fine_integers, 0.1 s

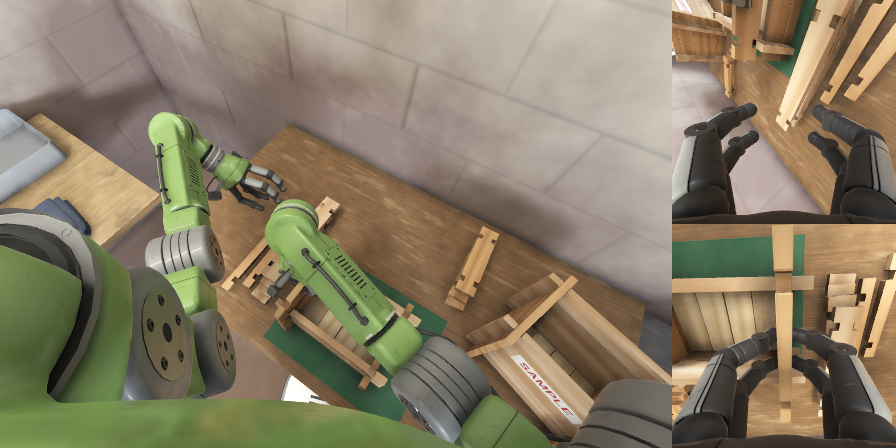R 317 138 142, 0 0 -100, 38 93 -1, 8, tips 19 -11 146, 18 13 146, -18 13 146, -18 -11 146. L 496 280 183, 0 -71 -71, 0 71 -71, 61, tips 18 39 146, 18 -38 146, -18 -38 147, -18 38 147. Base. Head 13 60. Camera 98 17 831, 48 11 -87, 22 -97 0
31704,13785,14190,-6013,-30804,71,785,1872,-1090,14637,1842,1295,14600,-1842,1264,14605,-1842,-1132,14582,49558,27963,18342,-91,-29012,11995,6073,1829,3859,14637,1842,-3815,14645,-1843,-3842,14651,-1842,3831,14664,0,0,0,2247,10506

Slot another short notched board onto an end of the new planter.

31733,13765,13529,-6009,-30817,49,0,1861,2200,12559,1842,-3134,11431,-1842,-3112,11416,-1842,3119,11438,49552,27969,18346,-91,-29011,11996,6123,1829,3799,14639,1842,-3809,14649,-1842,-3895,14654,-1842,3835,14665,5,1,1,2242,10505
